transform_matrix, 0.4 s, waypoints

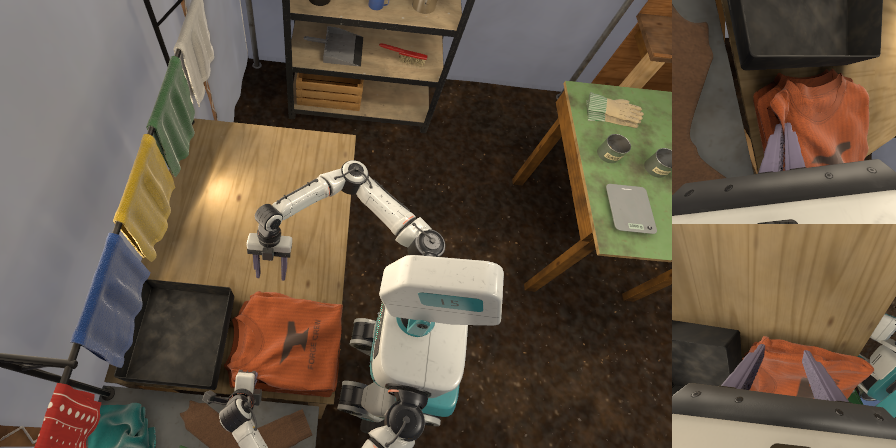R 502 -117 934, -4 30 -95, -99 -13 0, 70. L 477 193 864, 6 -46 -88, 12 -88 47, 4. Base. Camera 267 355 2304, 4 -45 -89, -98 -20 6
right matrix: 0.124 -0.992 -0.038 0.502 -0.945 -0.129 0.300 -0.117 -0.303 -0.001 -0.953 0.934; gripper: 0.070
left matrix: 0.991 0.119 0.064 0.477 0.135 -0.875 -0.465 0.193 0.000 0.469 -0.883 0.864; gripper: 0.004
base: 0.000 0.000 0.000

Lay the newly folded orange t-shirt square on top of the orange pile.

left matrix: 0.991 0.122 0.057 0.477 0.135 -0.879 -0.457 0.196 -0.006 0.461 -0.888 0.867; gripper: 0.022
